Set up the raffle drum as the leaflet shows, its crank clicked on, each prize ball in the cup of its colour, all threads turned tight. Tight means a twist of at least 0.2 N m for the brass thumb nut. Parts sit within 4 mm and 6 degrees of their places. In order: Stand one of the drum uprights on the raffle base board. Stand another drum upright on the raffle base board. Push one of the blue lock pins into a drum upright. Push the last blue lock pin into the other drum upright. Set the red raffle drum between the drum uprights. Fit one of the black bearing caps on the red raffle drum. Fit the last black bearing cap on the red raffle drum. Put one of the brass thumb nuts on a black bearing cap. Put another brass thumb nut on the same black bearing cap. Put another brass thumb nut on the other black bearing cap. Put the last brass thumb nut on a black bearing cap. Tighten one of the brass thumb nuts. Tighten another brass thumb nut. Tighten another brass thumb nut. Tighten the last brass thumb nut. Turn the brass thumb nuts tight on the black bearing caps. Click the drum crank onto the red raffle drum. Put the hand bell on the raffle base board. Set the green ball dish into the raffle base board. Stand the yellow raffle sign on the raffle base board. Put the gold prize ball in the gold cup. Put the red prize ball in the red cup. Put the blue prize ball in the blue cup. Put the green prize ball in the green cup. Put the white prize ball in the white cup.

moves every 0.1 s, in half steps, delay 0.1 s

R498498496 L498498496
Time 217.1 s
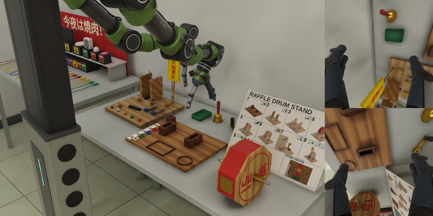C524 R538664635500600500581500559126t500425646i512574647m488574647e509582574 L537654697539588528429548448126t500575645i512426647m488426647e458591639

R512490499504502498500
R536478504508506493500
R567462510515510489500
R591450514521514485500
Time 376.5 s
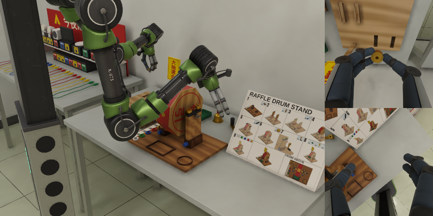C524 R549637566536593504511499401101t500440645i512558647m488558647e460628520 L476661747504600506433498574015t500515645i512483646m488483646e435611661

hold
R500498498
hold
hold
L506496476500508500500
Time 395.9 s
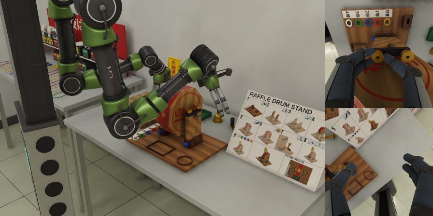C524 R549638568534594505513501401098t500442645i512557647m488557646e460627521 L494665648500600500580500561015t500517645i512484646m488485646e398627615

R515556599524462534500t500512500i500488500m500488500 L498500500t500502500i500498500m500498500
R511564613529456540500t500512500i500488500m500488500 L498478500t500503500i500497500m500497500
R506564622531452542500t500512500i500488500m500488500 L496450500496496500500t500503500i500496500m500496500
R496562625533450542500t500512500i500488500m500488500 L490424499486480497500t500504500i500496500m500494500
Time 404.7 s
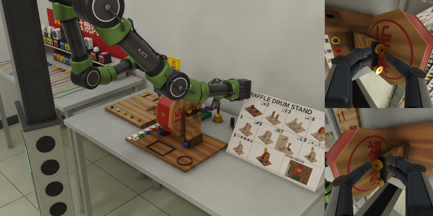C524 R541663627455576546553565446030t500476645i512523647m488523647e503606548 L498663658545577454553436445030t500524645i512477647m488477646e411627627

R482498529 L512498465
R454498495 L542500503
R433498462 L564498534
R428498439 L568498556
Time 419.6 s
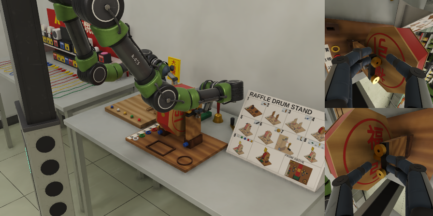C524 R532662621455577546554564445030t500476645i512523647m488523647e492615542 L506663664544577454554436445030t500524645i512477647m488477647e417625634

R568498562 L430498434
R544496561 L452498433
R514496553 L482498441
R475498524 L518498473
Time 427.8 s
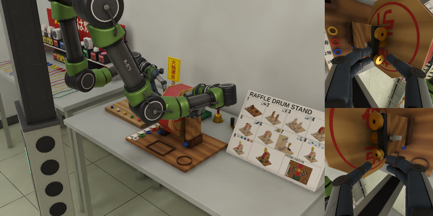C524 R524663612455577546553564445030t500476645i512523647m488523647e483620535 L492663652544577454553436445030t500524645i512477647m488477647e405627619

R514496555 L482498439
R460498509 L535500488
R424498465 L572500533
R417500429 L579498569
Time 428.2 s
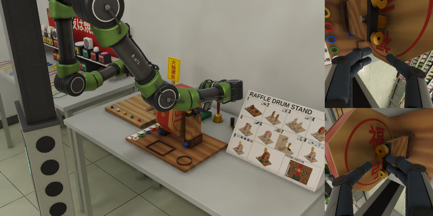C524 R529662622455577546553564445030t500476645i512523647m488523647e491615542 L487663642544577454553436445030t500524645i512477647m488477647e398627611

R434500418 L561498580
R480502445 L516498553
R525500480 L471498518
R549498511 L449500485
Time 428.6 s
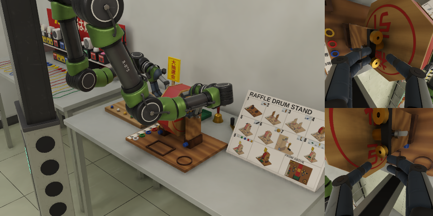C524 R519663611456577546554564445030t500476645i512524647m488524647e479622533 L497663654544577453553436445030t500524645i512477647m488476647e408627623

R544498525 L454500471
R526498522 L470498474
L485498483
hold
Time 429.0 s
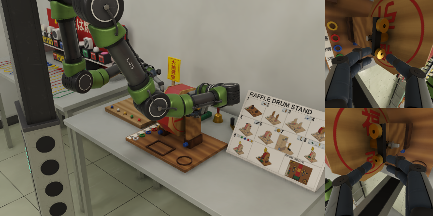C524 R526662614455577546553564445030t500476645i512523647m488523647e486619536 L490663651545577454553436445030t500524645i512477647m488477647e404628617

hold
hold
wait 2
R512498533 L486498463
R520498559 L480498439
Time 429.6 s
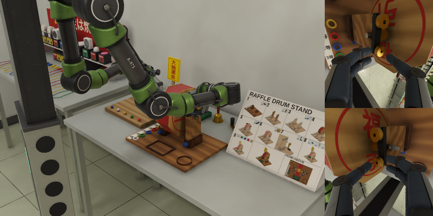C524 R527662614455577546553564445030t500476645i512523647m488523647e486619537 L490663650544577454553436445030t500524645i512477647m488477647e403628617

R488498537 L511500461
R447498483 L553498513
R426500437 L570498562
R437500420 L559498578
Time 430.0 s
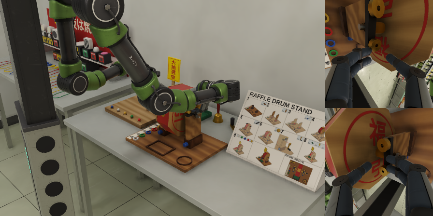C524 R526662620456577546554564445030t500476645i512523647m488524647e487617539 L491663645544577454554436445030t500524645i512476647m488477647e401627614

R480502447 L514498553
R529500484 L465498514
R570498533 L425498463
R583498567 L415498427
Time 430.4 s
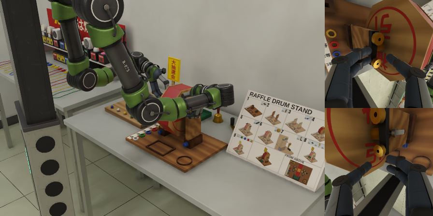C524 R521663611456577546554564445030t500476645i512523647m488523647e480622533 L496663654544577453553436445030t500524645i512477647m488477647e407627622

R555498573 L443500422
R514496555 L484498439
R458498509 L537498488
R424498465 L572498533
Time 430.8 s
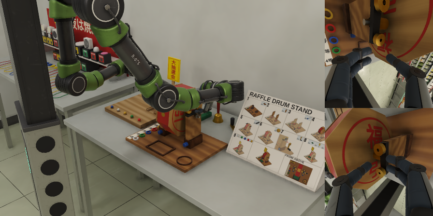C524 R531662621455577546553564445030t500476645i512523647m488523647e493614542 L486663643545577454553436445030t500524645i512477647m488477647e398627611

R417500429 L579500569
R434500418 L561498580
R480502445 L514500553
R529502484 L465498514
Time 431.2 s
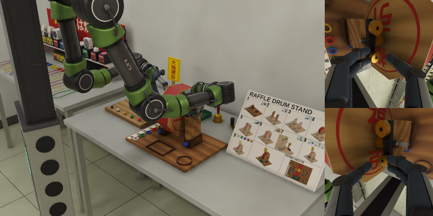C524 R521662613456577546554563445031t500476645i512525647m488524647e480621534 L497663651544577454554436445031t500524645i512476647m488475647e407627621

R570498533 L425498463
R583498567 L415498427
R555496573 L443498422
R514496555 L484498439
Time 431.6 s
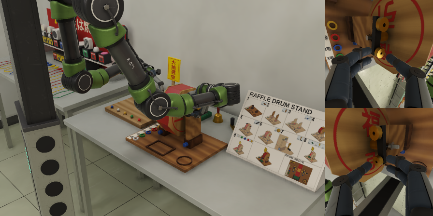C524 R528663616455577546553564445030t500476645i512523647m488523647e488618538 L489663649545577454553436445030t500524645i512477647m488477647e402628616

R460498509 L537498488
R424498465 L572500533
R417500429 L579500571
R434500418 L561498580
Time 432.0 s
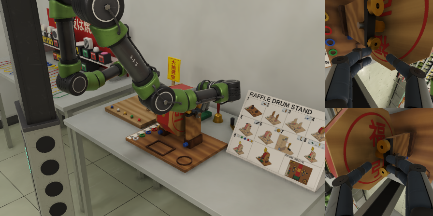C524 R526662620455577546553564445030t500476645i512523647m488524647e488617540 L491663644544577454553436445030t500524645i512477647m488477647e401627614

R482502445 L514498553
R529500484 L465498514
R570498533 L425500463
R581498569 L415498427
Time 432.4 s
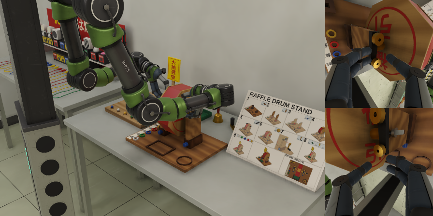C524 R521663611456577546554564445030t500476645i512523647m488523647e480622533 L496663654544577453553436445030t500524645i512477647m488477647e407627622

R555496575 L443498420
R514496555 L484498439
R460498509 L535498488
R423500463 L572500535
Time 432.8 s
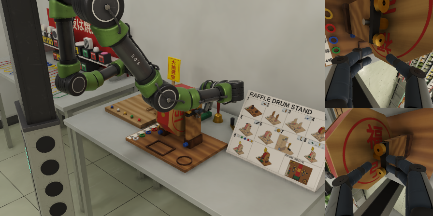C524 R531662621455577546553564445030t500476645i512523647m488523647e493614542 L486662643545577454553436445030t500524645i512477647m488477647e398627611

R417500429 L579498571
R434500418 L561498580
R480502445 L513500551
R529500484 L465498512
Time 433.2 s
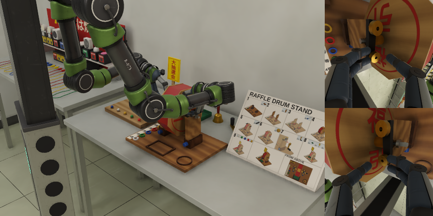C524 R521662613456577546554563445031t500476645i512525647m488524647e480621534 L497663651544577454553436445031t500524645i512476647m488475647e407627621

R570498533 L425498463
R583496569 L415498427
R555496575 L443500422
R514496555 L484498439
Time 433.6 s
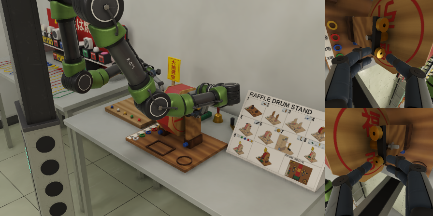C524 R528663616455577546553564445030t500476645i512523647m488523647e488618538 L489663649545577454553436445030t500524645i512477647m488477647e402628616

R460500509 L537498488
R423500463 L572498535
R417500429 L579498571
R434498418 L561498580
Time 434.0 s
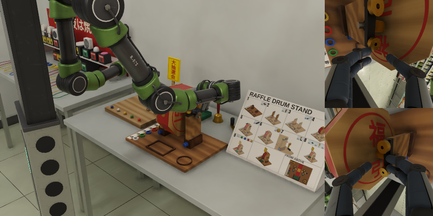C524 R526662620455577546554564445030t500476645i512523647m488524647e488617540 L491663644544577454553436445030t500524645i512477647m488477647e401627614

R480502445 L513500551
R527502480 L469500516
R549498511 L449500485
R544496525 L454498471
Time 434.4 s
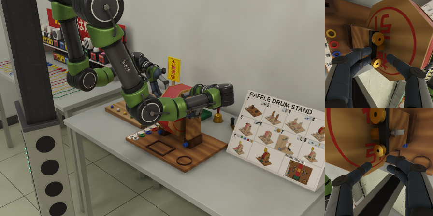C524 R521663611456577546554564445030t500476645i512523647m488523647e480622533 L496663654544577453553436445030t500524645i512477647m488477647e407627622

R525498520 L472498474
R511498513
hold
hold
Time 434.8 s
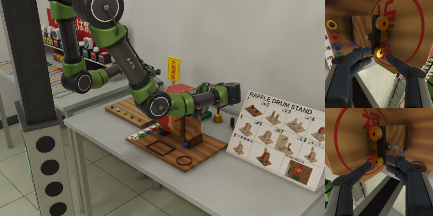C524 R527662614455577546553564445030t500476645i512523647m488523647e487618537 L490663650545577454553436445030t500524645i512477647m488477647e403628617

hold
hold
R512498533 L483498461
R518498559502500500500 L478498435
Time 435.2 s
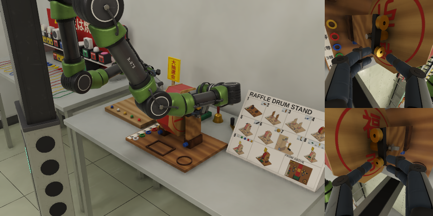C524 R527662615455577546553564445030t500476645i512523647m488523647e487618537 L490663650544577454553436445030t500524645i512477647m488477647e403628617

R486498537 L507500459
R445498484 L551498513
R424500437 L570498562
R435500420 L559498576
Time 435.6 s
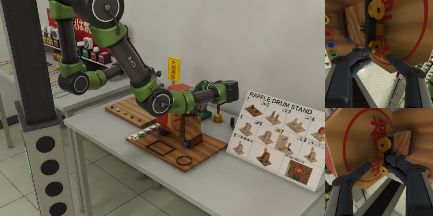C524 R525662618456577546554564445032t500476645i512523647m488527647e487617539 L492663646544577454554436445031t500524645i512474647m488477647e401627614

R480502445 L513500551
R529502484 L467498514
R570498533 L427498463
R583498569 L415498427
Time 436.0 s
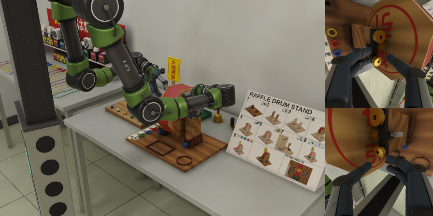C524 R523663611455576547553564445030t500476645i512523647m488523647e480622533 L494662654544577454553436445030t500524645i512477647m488477647e407627622

R555496573 L441500422
R514496555 L482498439
R460498509 L537498488
R424498465 L572498533
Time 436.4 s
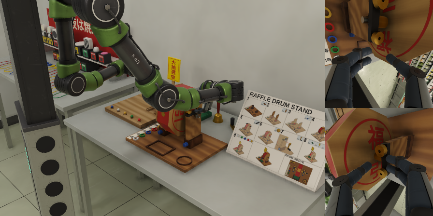C524 R531662622455576546553565445030t500476645i512523647m488523647e493614542 L486663642545577454553436445030t500524645i512477647m488477647e398627610

R417500429 L579498571
R434500418 L561498580
R480502445 L515500551
R529502484 L467500514
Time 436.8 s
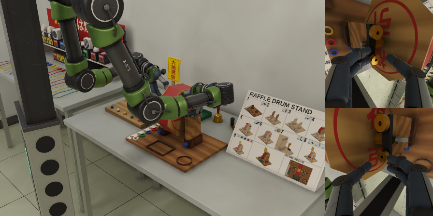C524 R519662612456577546554564445031t500476645i512525647m488524647e480621534 L497662653544577454553436445031t500524645i512476647m488476647e406627621

R570498533 L425500463
R583498567 L415498427
R555496573 L441498422
R514496555 L482498439
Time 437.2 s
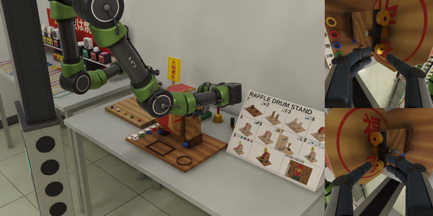C524 R530663617455576546553565445030t500476645i512523647m488523647e488618538 L487663647545577454553436445030t500524645i512477647m488477647e402628616

R460498509 L535498488
R424498465 L572500533
R417500429 L579498571
R434500418 L561498580
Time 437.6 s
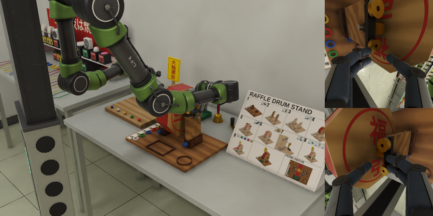C524 R525662619456577547554564445032t500476645i512523647m488527647e488617540 L492663646544577454554436445031t500524645i512474647m488477647e401627614

R480502445 L515500551
R529502484 L467498512
R570498533 L427498463
R583498567 L415498427
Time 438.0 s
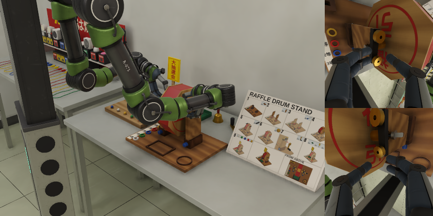C524 R523663611455576546553564445030t500476645i512523647m488523647e480622533 L494663653544577454553436445030t500524645i512477647m488477647e407627622

R555496573 L441500422
R514496557 L482500441
R459498511 L535498490
R424498465 L572498533
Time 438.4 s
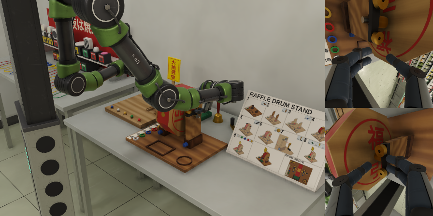C524 R531662622455576546553565445030t500476645i512523647m488523647e493614542 L486663642545577454553436445030t500524645i512477647m488477647e398627610

R417500429 L579498569
R434500418 L561498578
R480502445 L515500551
R529502482 L467498514
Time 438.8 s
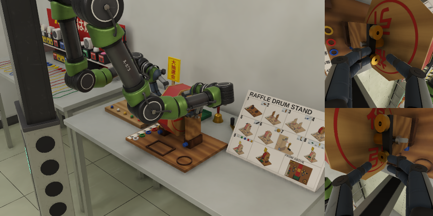C524 R519662612456577546554564445031t500476645i512525647m488524647e480621534 L497663653544577454553436445031t500524645i512476647m488476647e406627621

R570498533 L425500463
R583498567 L415498427
R555496575 L441498422
R514496555 L484498441
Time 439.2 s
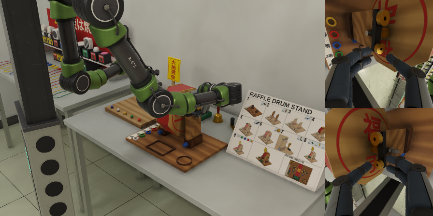C524 R530663617455576546553565445030t500476645i512523647m488523647e488618538 L487663647545577454553436445030t500524645i512477647m488477647e402628616

R460498509 L535498488
R423498463 L572500533
R417500429 L579498569
R434500418 L561498580
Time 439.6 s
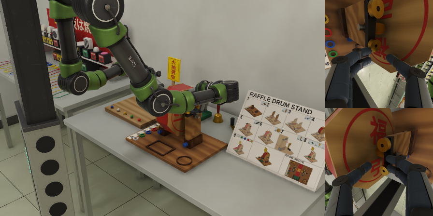C524 R525662618456577547554564445032t500476645i512523647m488527647e488617540 L492663646544577454554436445031t500524645i512474647m488477647e401627614

R480502445 L516500553
R527500480 L469498518
R549498513 L449498485
R544498525 L454498469
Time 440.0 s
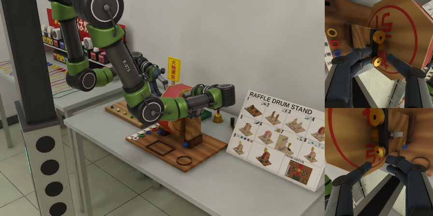C524 R522662611455576547553564445030t500476645i512523647m488523647e480622533 L494663654544577454553436445030t500524645i512477647m488477647e407627622

R523498521 L472500474
R511498511 L485500483
R502498504
hold
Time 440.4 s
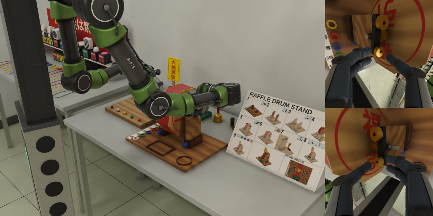C524 R527662614455576546553565445030t500476645i512523647m488523647e486619537 L490663650545577454553436445030t500524645i512477647m488477647e403628617

hold
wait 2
R498498500505496486500t500499500m500501500 L498494500514506495500t500501500i500499500m500499500
R500496502512490469500 L500490500529514490500
R502494506523482450500 L504484500547526485500
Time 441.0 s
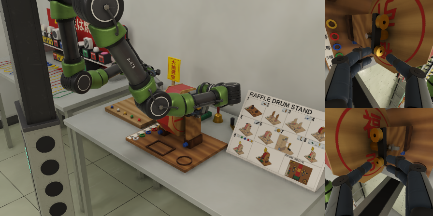C524 R527662614456577547555564446030t500476645i512523647m488523647e486619537 L490663650545577455553436444030t500524645i512477647m488477647e403628617

R505490510528476438500 L508480497559534480500
R507488512531472430500 L512478497565538476500
R509486511533468426500 L516480499568542471500
R511488511533464426500 L518482501568544469500
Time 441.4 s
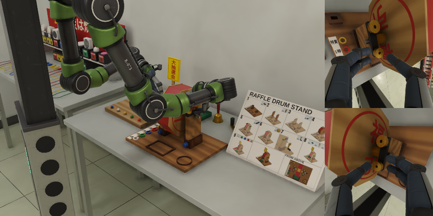C524 R528661616476581554578549462031t500475645i512523647m488524647e481621535 L491660651546584472536453419032t500525645i512476647m488476647e402628616

R511488511533462426500 L518486501568546469500
R509490511531460428500 L518488503566548470500
R509490509531458428500 L516492503564550470500
R507492508529454430500 L516492507564552470500
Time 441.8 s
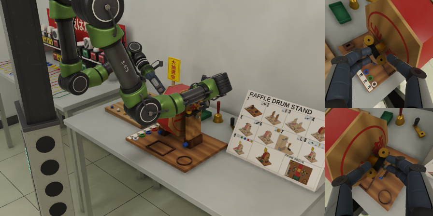C524 R531660619496575566598516487031t500475645i512523647m488524647e477623533 L495658652556582492507485401032t500525645i512476647m488476647e401627614

R506492506527450430500 L514494507562554472500
R506492506523448430500 L513496509562556472500
R504492506522446432500 L509498509560556474500
R504492506522444434500 L507498510561560476500
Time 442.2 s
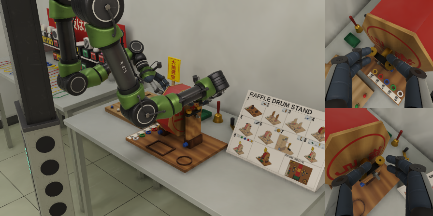C524 R533658620504562578596476514031t500475645i512523647m488524647e475623532 L498657653568573501477523405032t500525645i512476647m488476647e399627614

R502492504520442435500 L507498510559562480500
R502490502518440437500 L505498508557564482500
R502490502516438437500 L505498508557564484500
R502490502514436439500 L502498506555566486500
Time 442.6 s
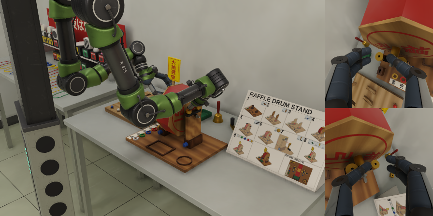C524 R533657621499551586572441537031t500475645i512523647m488524647e475623532 L499656655577564499453556431032t500525645i512476647m488476647e399627613

R502490502514434439500 L502496506553568488500
R502490502512434441500 L500496504554570492500
R502490500510432443500 L500498504552570495500
R502492500510432443500 L500498502552570497500
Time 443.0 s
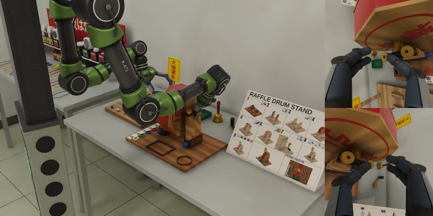C524 R534655622483547587531419550031t500475645i512523647m488524647e477622534 L500656656579560488439575473032t500525645i512476647m488476647e401627615

R500492500508432443500 L500498502550572499500
R498494500506430443500 L500498502550572499500
R498494500506430443500 L500498502548572501500
R498496500504430446500 L500498502548572503500
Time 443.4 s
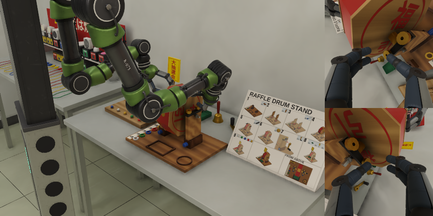C524 R534654622466551579483414548031t500475645i512523647m488524647e479621537 L500656657572565475439576522032t500525645i512476647m488476647e403628617

R500500500502430446500 L502498502548574505500
R500502502502428446500 L504498502548574505500
R500502504500428446500 L504500502549574507500
R500504504500428446500 L504500502549572509500
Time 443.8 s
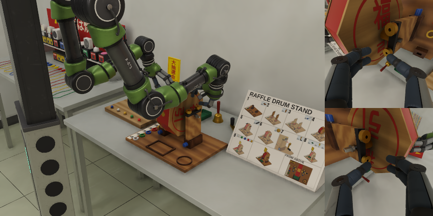C524 R534655622454561564441425530031t500475645i512523647m488524647e481620540 L501656657558574467456563564032t500525645i512476647m488476647e406627619

R500504504498428446500 L506500502549572509500
R498506506498428446500 L506502502549572509500
R501506508498430446500 L508504501549570511500
R501508510496430446500 L508504501547568511500
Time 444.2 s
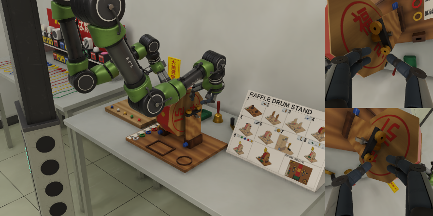C524 R534656623452576544415447499031t500475645i512523647m488524647e481619542 L501657658540586468486540591032t500525645i512476647m488476647e409627620

R501508510496430446500 L508506501545564511500
R501508512495432448500 L506506502541556509500
R501508512495436450500 L506506500537546508500
R501506510495444454500 L504504500528536506500
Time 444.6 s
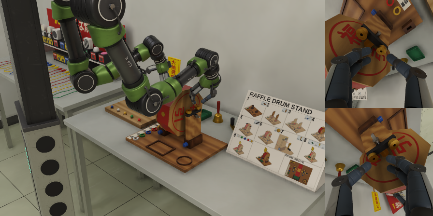C524 R535658624464590525410474464031t500475645i512523647m488524647e478620544 L503658658524595480520515597032t500525645i512476647m488476647e410627619

R501506508497452460500 L502504500520526505500
R500504506498464470500 L500502500512516503500
R500502506499472478500 L500500498
R498500502499484486500
